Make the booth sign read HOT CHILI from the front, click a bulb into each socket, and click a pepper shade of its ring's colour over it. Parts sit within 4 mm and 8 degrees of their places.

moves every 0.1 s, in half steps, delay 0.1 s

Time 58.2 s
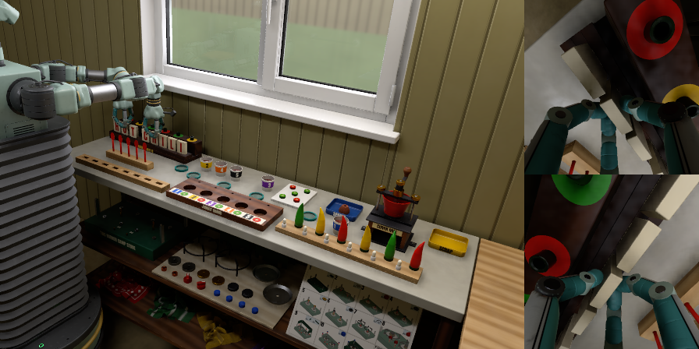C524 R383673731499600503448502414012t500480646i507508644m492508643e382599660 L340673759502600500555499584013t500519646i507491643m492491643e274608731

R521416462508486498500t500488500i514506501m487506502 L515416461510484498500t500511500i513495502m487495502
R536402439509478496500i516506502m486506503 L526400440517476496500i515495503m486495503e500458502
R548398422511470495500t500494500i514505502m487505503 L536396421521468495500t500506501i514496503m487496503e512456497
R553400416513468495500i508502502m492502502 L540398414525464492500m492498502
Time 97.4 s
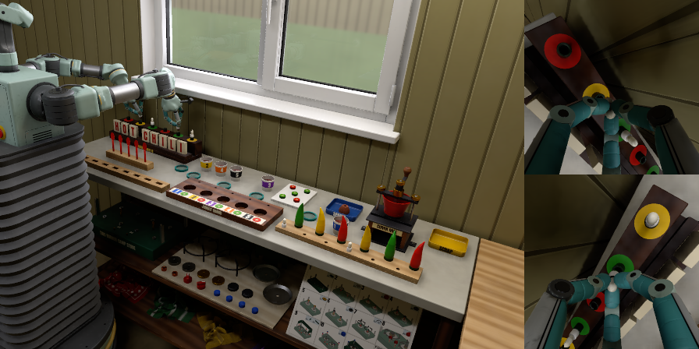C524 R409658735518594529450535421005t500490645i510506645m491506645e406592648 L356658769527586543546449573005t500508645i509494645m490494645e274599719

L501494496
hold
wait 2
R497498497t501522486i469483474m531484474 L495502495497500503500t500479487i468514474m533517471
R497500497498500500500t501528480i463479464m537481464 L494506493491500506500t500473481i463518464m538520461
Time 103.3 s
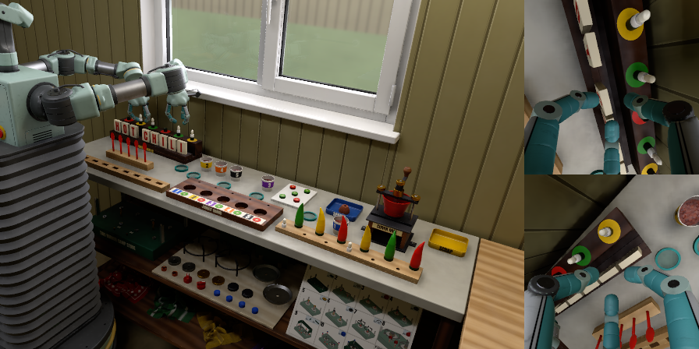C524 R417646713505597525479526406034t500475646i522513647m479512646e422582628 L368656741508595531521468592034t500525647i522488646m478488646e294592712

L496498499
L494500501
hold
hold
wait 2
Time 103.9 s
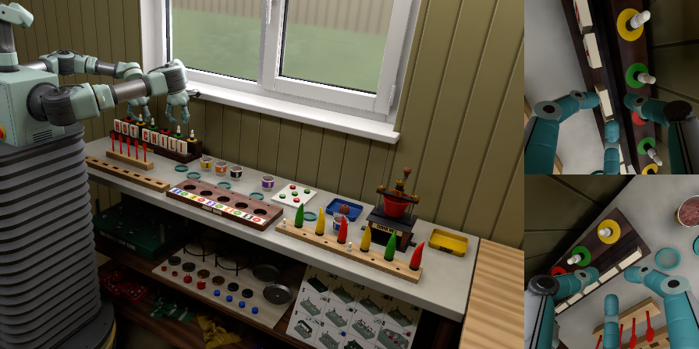C524 R417646713505597525479526406034t500475646i522513647m479512646e422582628 L368656742508595531521468592034t500525647i522488646m478488646e293592712

hold
B500496498
B500490494
L499498496 B500482490
B501475486
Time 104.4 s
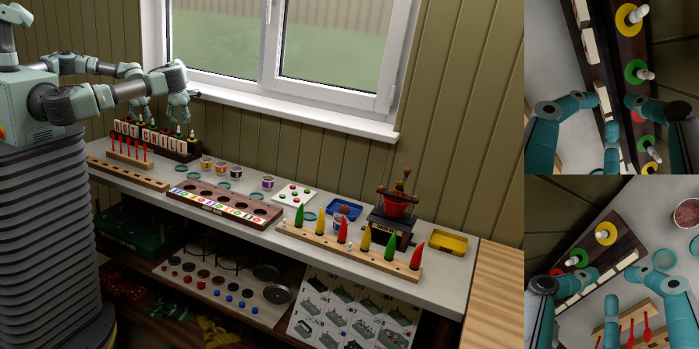C524 R421646710506597525477526406034t500475646i522513647m479512646e426582624 L372656740509595531522468592034t500525647i522488646m478488646e298592710

B501468482
B500461478
B500455475
B500450472
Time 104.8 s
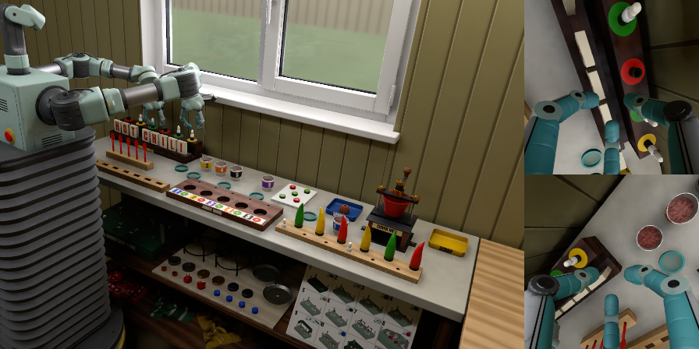C524 R438646698507597525473526407034t500475646i522513647m479512646e436582614 L391657729510595530527468591034t500525647i522488646m478488646e312592705

B500446469
B500441467
B500437465
B500434463
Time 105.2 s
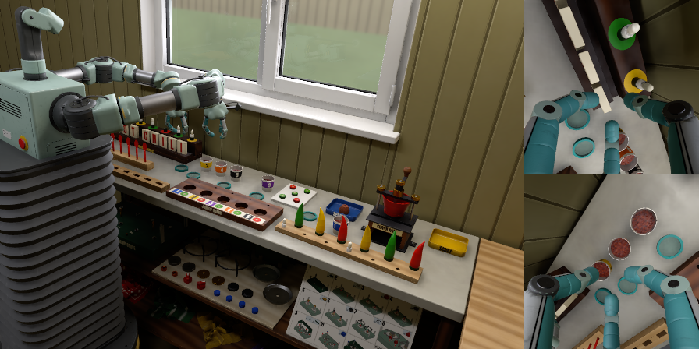C524 R470646670510597524463526411034t500475646i522513647m479512646e461582584 L426656706513595529536468588034t500525647i522488646m478488646e348592688

B499432461
B499430460
B499429460
B500429460
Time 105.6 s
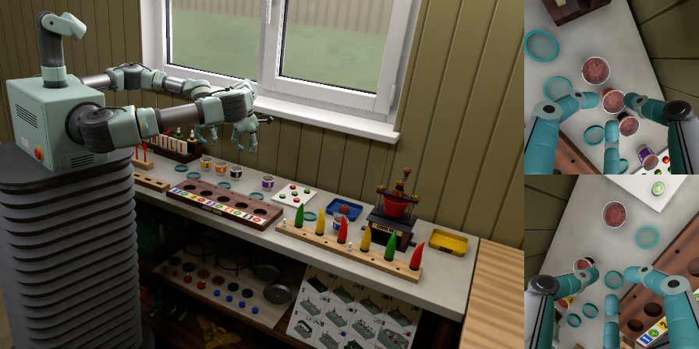C524 R502646635512597523454526415034t500475646i522513647m479512646e484582551 L462656675516595528546468583034t500525647i522488646m478488646e383592667

B500430461
B500432461
B499435463
B499438464
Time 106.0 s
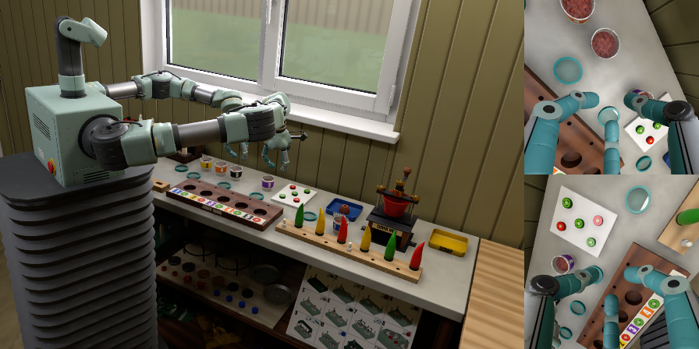C524 R530646597514597522444526421034t500475646i522513647m479512646e502582516 L495657642519595526555468577034t500525647i522488646m478488646e414592643

B500441467
B500445469
B500450472
B500456475
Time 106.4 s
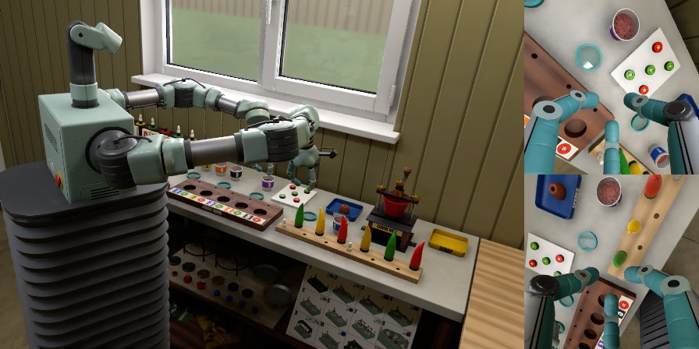C524 R548646565516597520438526426034t500475646i522513647m479512646e513582487 L518656612521595524561468572034t500525647i522488646m478488646e438592621

B501462479
B501469482
B500476486
B500483490
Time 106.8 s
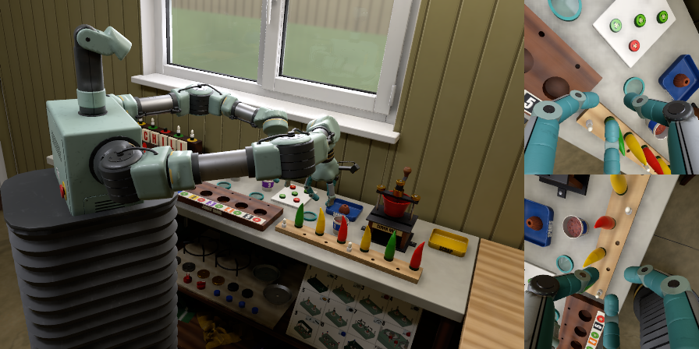C524 R558646545517597519434526430034t500475646i522513647m479512646e519582469 L530656594522595523565468569034t500525647i522488646m478488646e451592607

B500490495
hold
hold
hold
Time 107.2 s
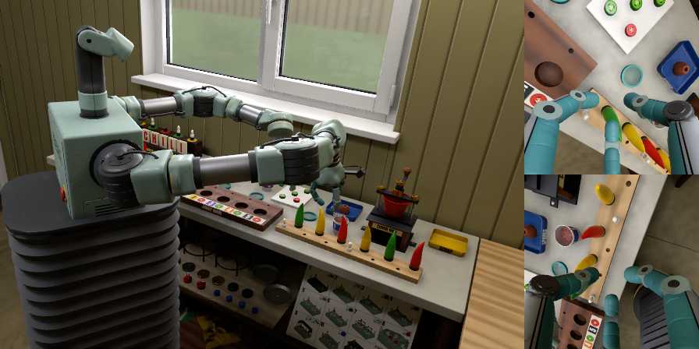C524 R560646541518597519433526430034t500475646i522513647m479512646e520582466 L532656591523595523566468568034t500525647i522488646m478488646e453592604

hold
hold
hold
B502498502
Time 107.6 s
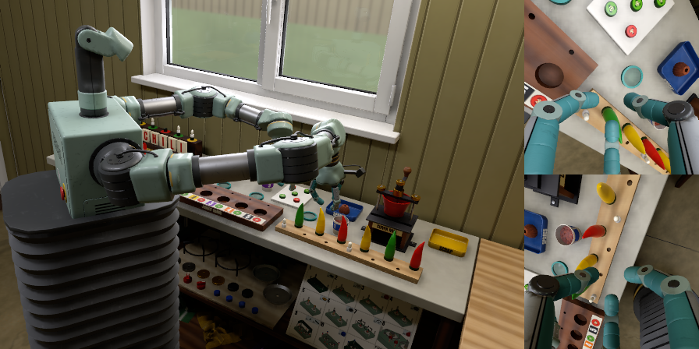C524 R560646541518597519433526430034t500475646i522513647m479512646e520582466 L532656591523595523566468568034t500525647i522488646m478488646e453592604

B505496505
L497498503 B506495506
hold
R498498500
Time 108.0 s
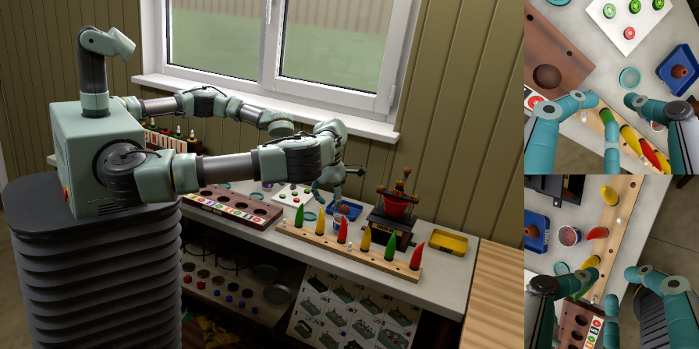C524 R561646543517597519434526430034t500475646i522513647m479512646e522582467 L533657592522595523565468569034t500525647i522488646m478488646e454592604

hold
hold
hold
hold
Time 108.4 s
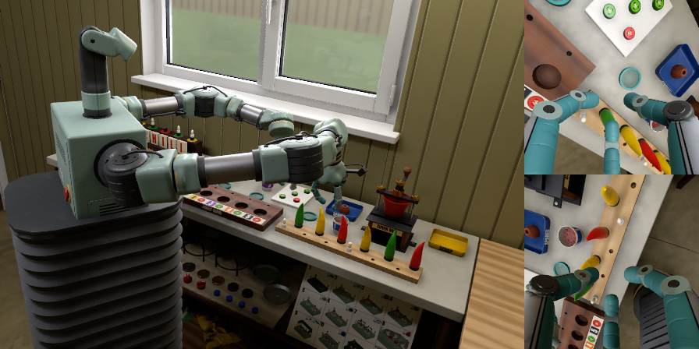C524 R561646543518597519434526430034t500475646i522513647m479512646e523582467 L533656592523595523565468569034t500525647i522488646m478488646e454592605

hold
R516520500502494500500 L497490486500496500500
R534542497501488498500 L493486471500490500500
R557572496503482497500 L489508447502482500500
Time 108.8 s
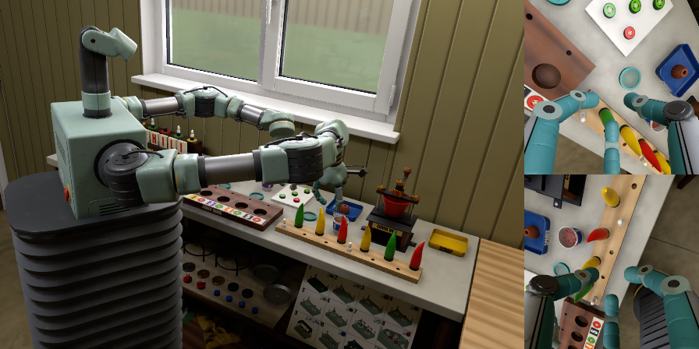C524 R563648543517596520436526428034t500475646i522513647m479512646e523584467 L533656591522595523564468570034t500525647i522488646m478488646e454592604

R573592496503478497500 L486546429502476500500
R581604496503476495500 L485578417502474500500
R581608496503476495500 L487592417502474500500
R567600495503480495500 L489588433502478500500
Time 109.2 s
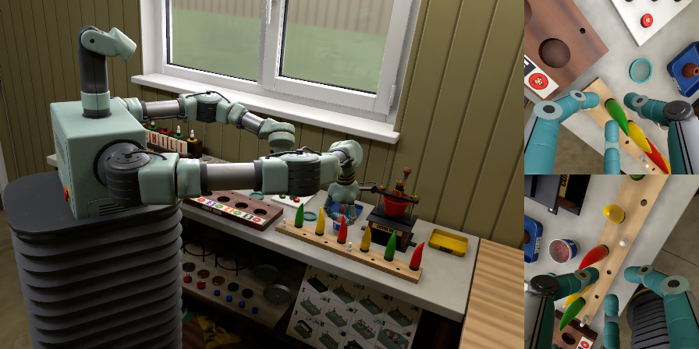C524 R576664543516596523445528421034t500475646i522513647m479512646e523596473 L531665579519594527554467578034t500525647i522488646m478488646e459597597

R547584496503484497500 L490576451502484500500
R522556498 L491550473
R508528498501496498500
hold
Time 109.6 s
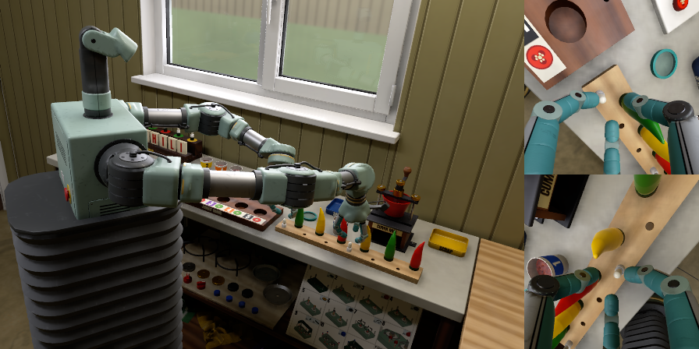C524 R582675543515595526451530418034t500475646i522513647m479512646e522605479 L531675573517594529549466581034t500525647i522488646m478488646e461603591

R496500499
hold
hold
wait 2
R492494500
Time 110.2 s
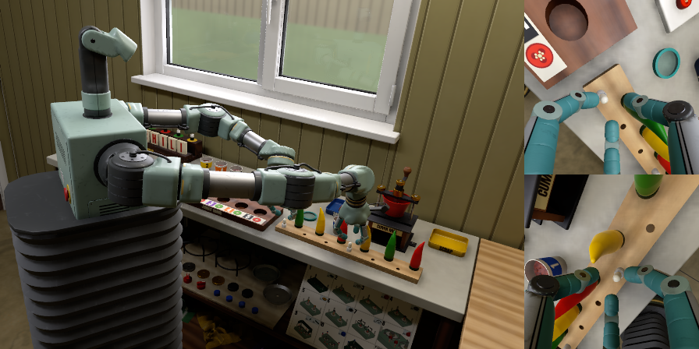C524 R582676543515595526451530418034t500475646i522513647m479512646e522605479 L531675573517594529548466581034t500525647i522488646m478488646e461604591

hold
R492494500
hold
hold
hold
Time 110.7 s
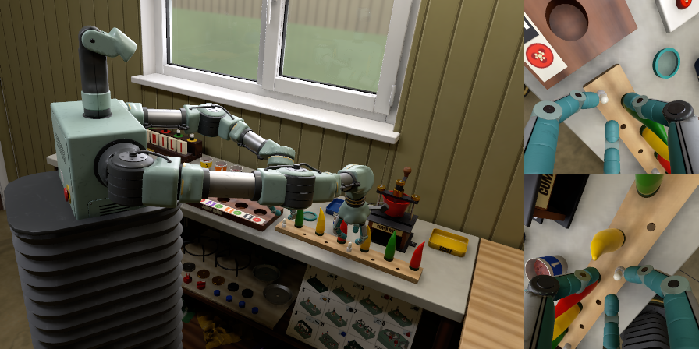C524 R582675543515595526451530418034t500475646i522513647m479512646e522605479 L531675573517594529548466581034t500525647i522488646m478488646e461604591

R493504498t500504500i495497500m504498500 L496508499t500495500i496502500m504502500
R493512498 L498520499498498499500
R493526498i495497500m504498500 L498534499t500495500i496502500m504502500
R496534499t500504501i495497500m504498500 L498540499t500495500i496502500m504502500
R496536499i495497500m504498500 L496540501t500495500i496502500m504502500
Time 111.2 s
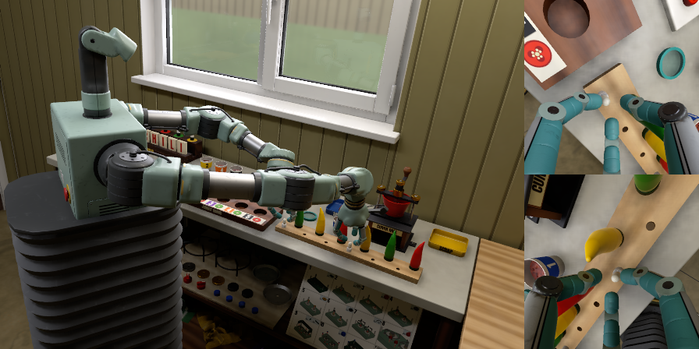C524 R582679542515595526451530418024t500479646i517509647m483510647e522607479 L531680573517594528548467582024t500519647i518490647m482490646e461607591

R494532500t500504500i495497500m504498500 L496534501t500495500i496502500m504502500
R494520500t500506500i495497500m504497500 L496522501t500495500i496502500m504502500
R494510500t500506500i495497500m504497500 L496510499t500495500i496503500m504502500
Rt500505500i495497500m504497500 L496504499t500495500i496503500m504502500
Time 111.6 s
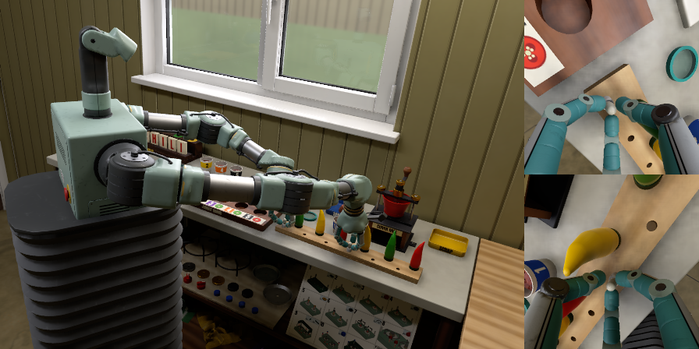C524 R582683542515595526451530418011t500486647i511506647m487507647e521610481 L531684573517594528548467582013t500512647i513492647m487492647e461610590

R494500500t500506500i494497500m505498500 Lt500497500i499500500m504502500
R494500500t500505498i493496496m506497497 Lt500500499m504502500
R494496500t500513492i483490488m517491489 L498496500m504503500
R494470500t500521486i473485478m526485480 L498470500m505503500
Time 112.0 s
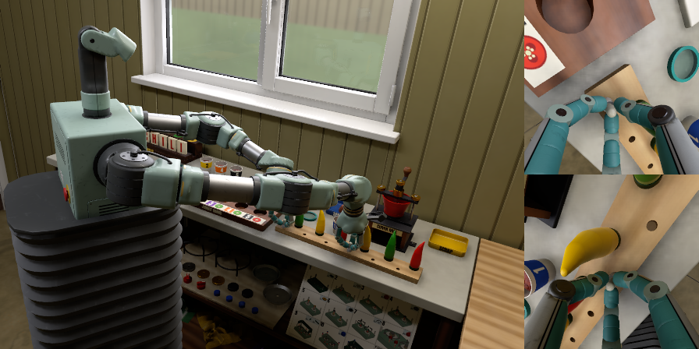C524 R582684542515595526451530418008t500488648i509505648m489506647e521610481 L530685573517594528548467582010t500512647i513492647m490494647e461610590

R494434500t500523485i472485476m528485478 L497438503500502500500t500490496i489507494m509505494
R496390501t500522486i472485477m527485478 L492402517501506498500t500483491i480512487m517509487
R492362502t500521487 L484384535503510497500t500482491i478513486m518510486
R486348503500502498500 L473394571505520495500i479513486
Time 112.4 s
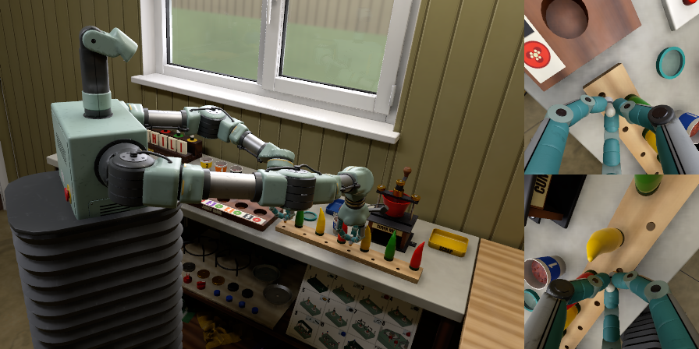C524 R582671543515595526451530418005t500489646i508504646m490506646e523602478 L530673575518594528549466580006t500509646i512492646m493496646e460602594

R477352514501506498500 L463416600507528494500t500485492
R452386537501520498500 L457438624508536492500i479514485
R426426560503534497500 L456450635508538490500
R405464580505544495500 L455456639510540489500
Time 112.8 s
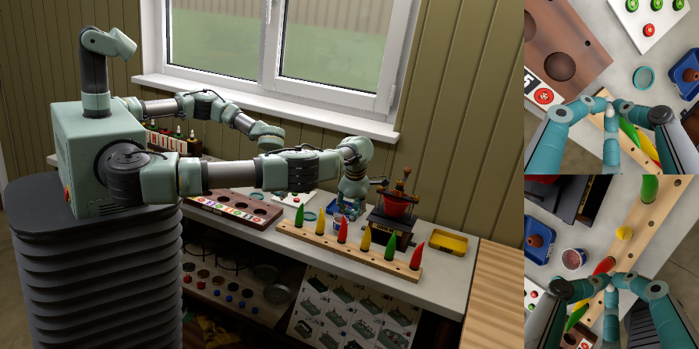C524 R577652547519595525445532423005t500489646i508504646m490506646e523590475 L525662591527592528560461570005t500509646i512492646m493495646e449594611

R395484589505550495500 L453456640510540489500
R391494592507552494500 L452456638510540489500
R393498589507552494500 L453456634510538491500
R401500583507548494500 L458460620508534492500
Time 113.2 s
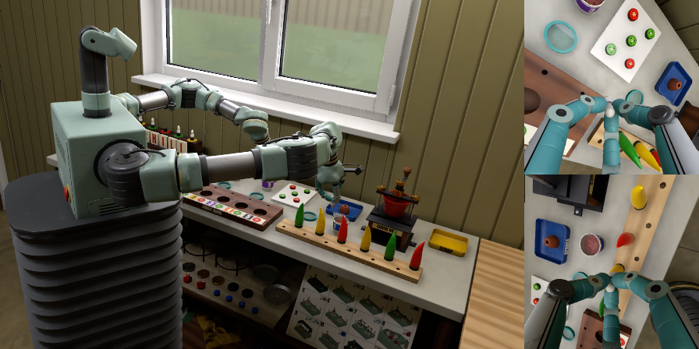C524 R561650561528593522428536441005t500489646i508504646m490506646e521586481 L518655613538589526571454553005t500509646i512492646m493495646e433591627

R415500571505540497500 L465468600508528492500
R443500545503528497500 L477478566505520495500
R469498522
L496492509i479515485m518509487
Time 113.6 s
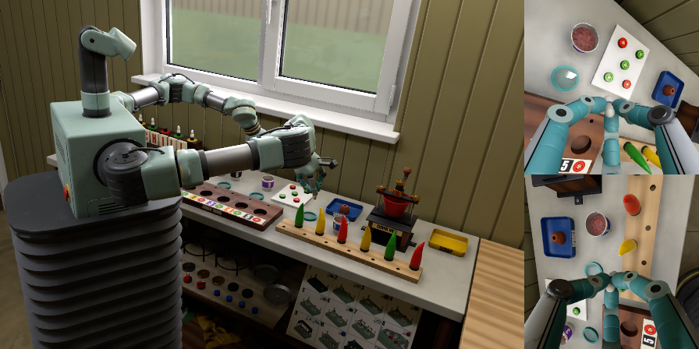C524 R550651570534592518419539455005t500489646i508504646m490506646e519584490 L514652626544587523576450542005t500509646i512492646m493495646e422590634

hold
hold
hold
Ri472486477
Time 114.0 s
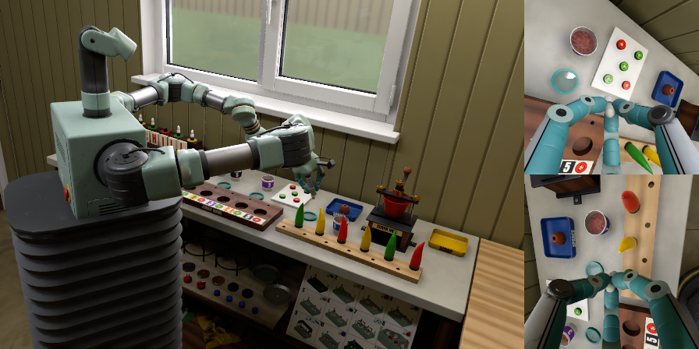C524 R550651570534592518419539456005t500489646i508504646m490506646e518584490 L514651626544587523576450541005t500509646i512492646m493495646e421590634

hold
R500498498
R501498496 L499496496
Lt501486493i479515485m519509487
hold
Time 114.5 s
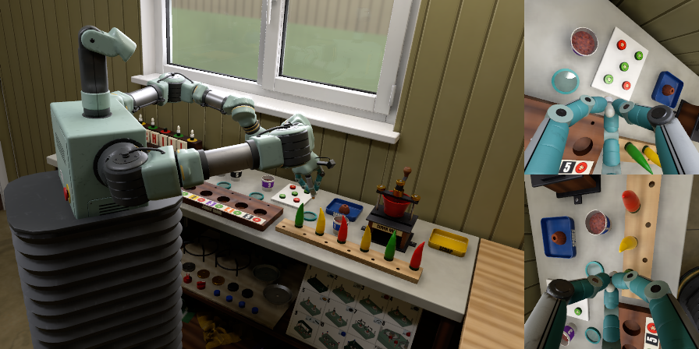C524 R550651570534592518419539456005t500489646i508504646m490506646e518584490 L514651626544587523576450541005t500509646i512492646m493495646e421590634

hold
hold
B500501501
B500506503
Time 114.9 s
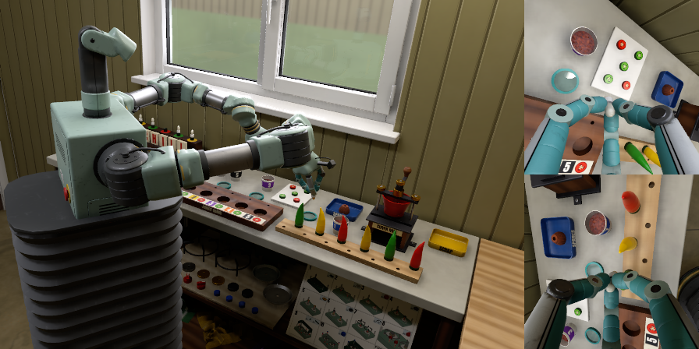C524 R550651570534592518419539456005t500489646i508504646m490506646e518584490 L514651626544587523576450541006t500509646i512493646m493495646e421590634

B499513506
B499520510
B499527514
B498533517
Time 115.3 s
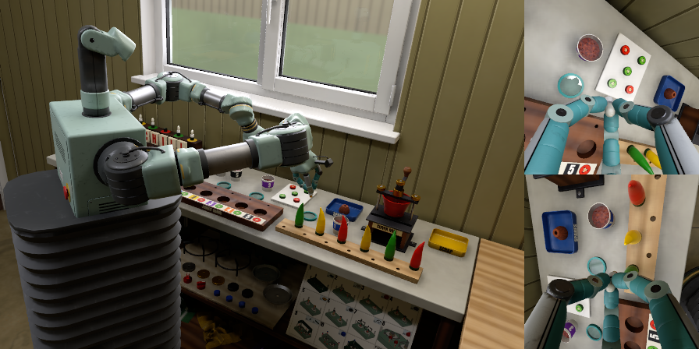C524 R546651577534592519420539454005t500489646i508504646m490506646e515584500 L509651633543587525575450543006t500509646i512493646m493495646e414590641

Rt500520488i471487477m527484478 B498540519
L496498499t501486492m518508487 B497545522
B497551526
B496555528
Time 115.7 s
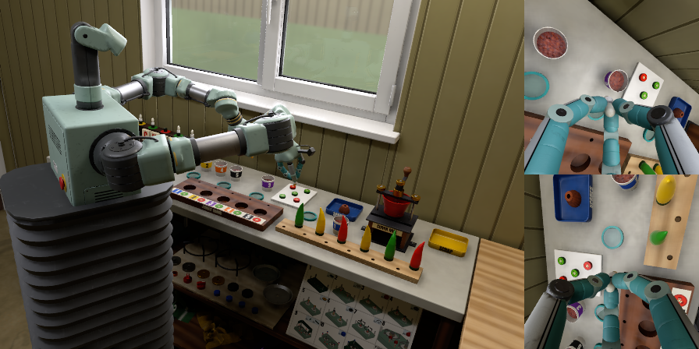C524 R532651600532592521423539450005t500489646i508504646m490505646e505584521 L492651653542587527573450547006t500509646i512493646m493495646e395590657

Lt501486492i478515484 B496559530
Lt501486492 B496563532
Lt501486492 B496567534
Lt501486492 B495569535
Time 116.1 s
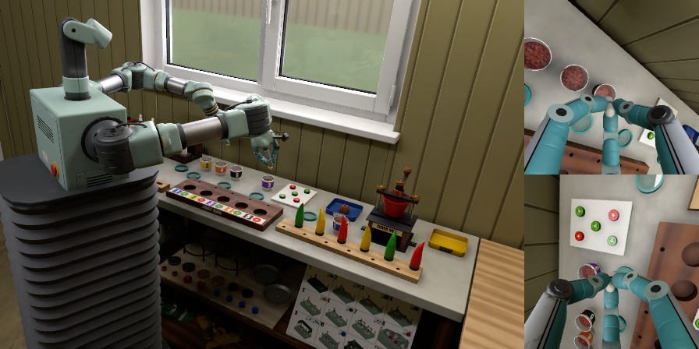C524 R509651631531592524427539443005t500489646i508504646m490505646e488584552 L464651681539587530568450553006t500509646i513493646m493495645e367590677

Lt501486492m517509488 B495571536
Lt502486492 B495572537
R497496497 Lt502486492i477514484 B495572537
Lt502486492 B494572536
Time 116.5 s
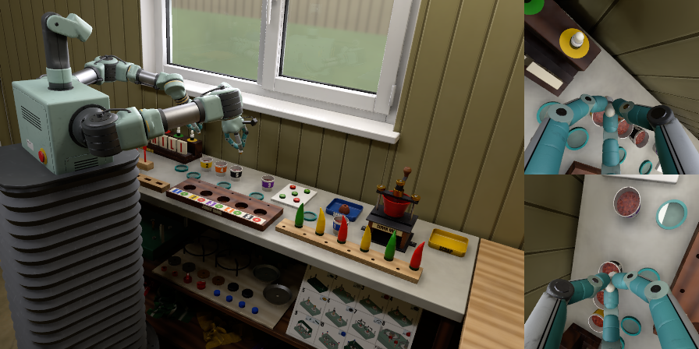C524 R478651666528592526434539436005t500489646i508504646m490505646e465584585 L428651711536587534562450560006t500509646i513493646m493495645e332590696

Lt502486492 B495571536
Lt502486492 B495570535
Lt502486492 B496567534
Lt502486492 B496564532
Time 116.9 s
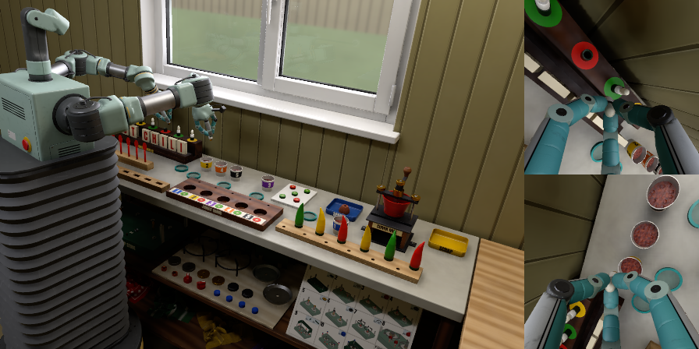C524 R444651697525592529440539430005t500489646i508504646m490505646e440584615 L389651736533587538556450566006t500509646i513493646m493495645e296590712

Lt502486492 B496560531
Lt502486492i476514483 B496556529
Lt502486492m516510488 B496552526
Lt502486492 B497547523
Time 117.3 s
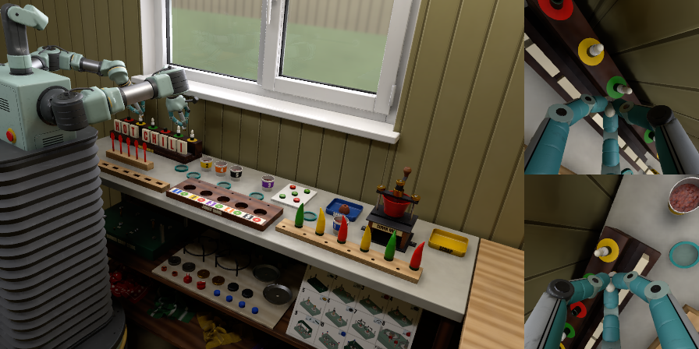C524 R416651718523592531446538425005t500489646i508504646m490505646e422584632 L359652753530587540551450570005t500509646i513493646m493495645e272590720

Lt502486492 B498541520
Rm528485477 Lt502486492 B498534518
Lt502486493 B499528515
Lt502486493m516510489 B499521511
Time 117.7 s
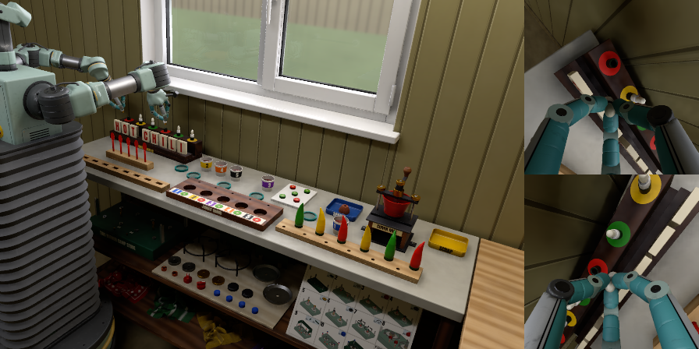C524 R391651734521592532451539422005t500489646i508504646m490505646e401584650 L332652766527587542546450574005t500509646i513493646m493495646e246590727

Lt502486493i476514483 B500515507
Lt502486492 B499508504
Lt502486492
Lt502486492
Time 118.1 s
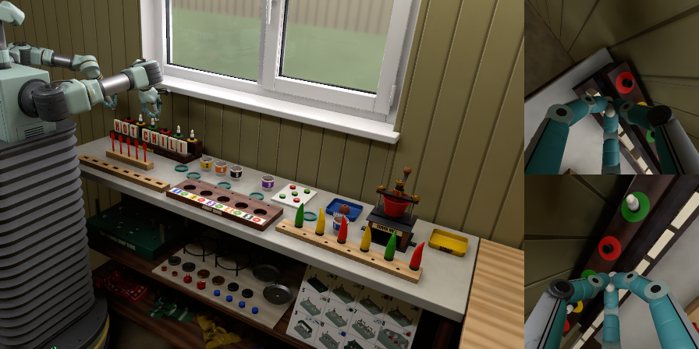C524 R384651739520592533453539421005t500489646i508504646m490505646e397584653 L324651769526587542545450574006t500509646i513493646m493495646e240590729

Lt502486493
Lt502486492i475514482
Lt502486492
Lt502486492
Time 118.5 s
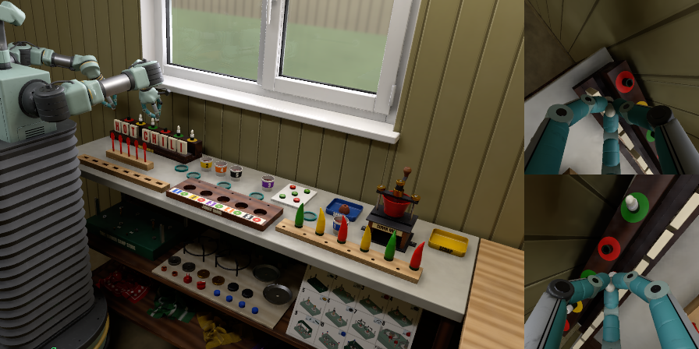C524 R384651738520592533452539421005t500489646i508504646m490505646e397584653 L325651768526587542545450574006t500509646i512493646m493495646e240590728

Lt502487492
Lt502487492m516510489
Lt503487493
Lt502486493
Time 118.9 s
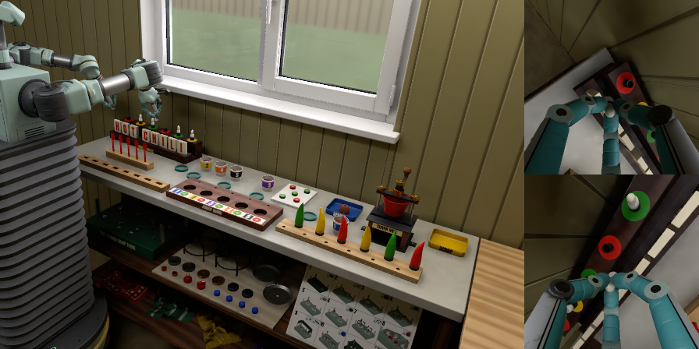C524 R384651738520592533452539421005t500489646i508504646m490505646e397584653 L324651768526587542545450574006t500509646i512493646m493495646e240590729

Lt503486493
Lt503486492
Lt503486492
R504500501 L504498499t503486492
